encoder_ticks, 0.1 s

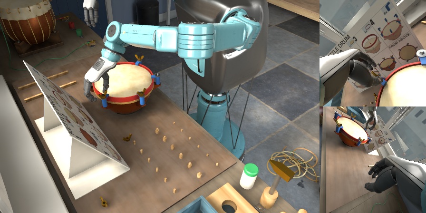R joints 95 77 -67 107 106 -70 -23, 502 -330 211, 0 0 -100, 62 78 0, 26, tips 15 26 125, 24 67 126, 6 67 125. L joints 125 29 -113 100 68 -75 95, 611 148 170, 0 0 -100, -94 -34 0, 36, tips 20 -22 124, 24 -73 126, 6 -73 125. Torso joints 187. Base. Camera 727 935 790, -30 -68 -67, -91 41 -1
3131,2927,1287,3264,3258,1254,1790,26,15,26,125,24,67,126,6,67,125,3469,2376,767,3183,2825,1191,3130,36,20,-22,124,24,-73,126,6,-73,125,187,0,0,2048

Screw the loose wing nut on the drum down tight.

3126,2926,1283,3262,3255,1259,1788,27,15,27,125,24,67,126,5,68,126,3474,2398,749,3201,2820,1202,3134,41,16,-17,124,24,-73,125,6,-73,125,190,0,0,2048
